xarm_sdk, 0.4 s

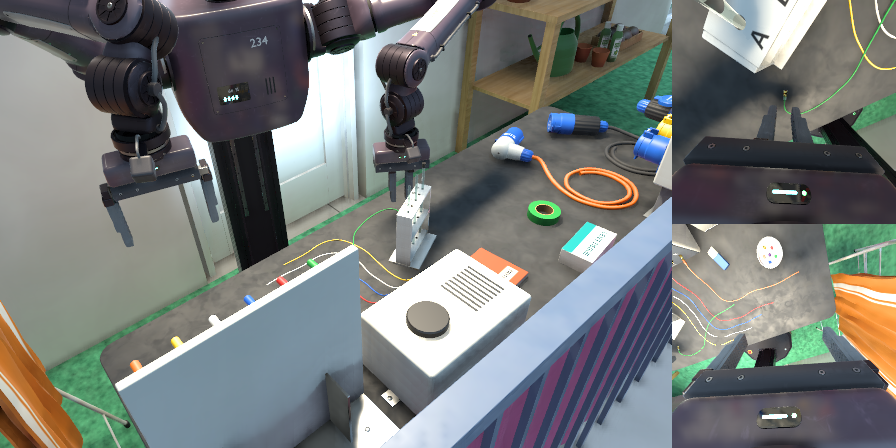R 509 -221 264, 0 0 -100, 0 -100 0, 110. L 344 246 55, 4 -1 -100, -33 -94 0, 20. Base. Camera 1129 -203 705, -73 27 -63, 39 92 -6
right.set_servo_cartesian([508.7, -220.6, 264.3, 180.0, 0.1, 0.0])
right.set_gripper_position(850)
left.set_servo_cartesian([343.5, 245.8, 55.2, -179.8, -2.5, -19.5])
left.set_gripper_position(157)
base.move(0.0, 0.0, 0.0)

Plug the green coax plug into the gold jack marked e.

right.set_servo_cartesian([508.2, -220.8, 264.2, 180.0, 0.1, 0.0])
left.set_servo_cartesian([343.1, 246.1, 52.3, -179.8, -2.6, -19.5])
base.move(-0.2, 0.2, 0.0)
